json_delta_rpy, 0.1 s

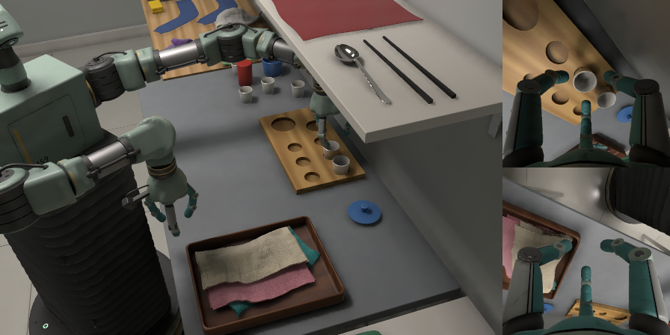R 461 60 114, 0 0 -100, -76 64 0, 50, tips 0 -33 147, 29 16 146, -29 17 146. L 554 566 89, 11 10 -99, 74 65 15, 60, tips 0 38 147, 33 -19 147, -33 -19 147. Base. Camera 1114 -369 899, -52 55 -65, 76 64 -6

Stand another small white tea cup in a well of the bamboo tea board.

{"right": {"grip": 0.36}, "left": {"position": {"x": -14.7, "y": 10.5, "z": -0.4}, "rotation": {"roll": 0.0, "pitch": -0.1, "yaw": 3.0}}}
